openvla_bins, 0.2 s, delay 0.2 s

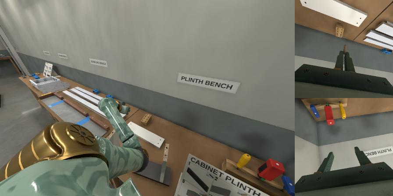R 488 160 268, 33 10 94, -91 -22 34, 66. L -139 86 691, 31 24 92, -90 -23 36, 6. Base. Head 49 31. Camera 703, 0 -86 -51

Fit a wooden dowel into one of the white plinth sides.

128 128 128 128 128 128 152 115 133 112 129 143 137 0 128 128 128 128 128
